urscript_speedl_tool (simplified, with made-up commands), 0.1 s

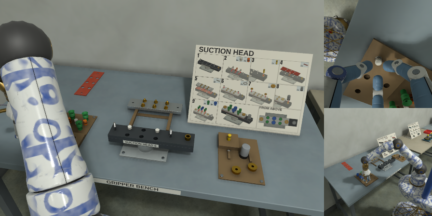R -427 586 635, 1 100 -1, 17 0 99, 21, tips 0 -19 146, 16 9 146, -16 9 146. Base. Camera 1494, 1 59 81, 100 -1 0

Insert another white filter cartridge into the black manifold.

speedl(in_tool([0.001, -0.001, 0.010, 0.00, 0.00, 0.00]), a=5)
rq_move(217)
set_thumb([0.000, 0.000, 0.000])
set_index([0.000, 0.000, 0.000])
set_middle([0.000, 0.000, 0.000])
set_base([0.000, 0.000, 0.00])
